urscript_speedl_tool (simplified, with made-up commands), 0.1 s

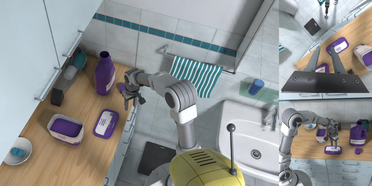R 49 1173 731, 1 100 -1, -87 0 -50, 36. Camera 1388, 7 82 57, 100 -8 0

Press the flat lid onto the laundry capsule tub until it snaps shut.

speedl(in_tool([-0.098, 0.141, 0.205, -0.02, -0.08, -0.05]), a=5)
rq_move(141)
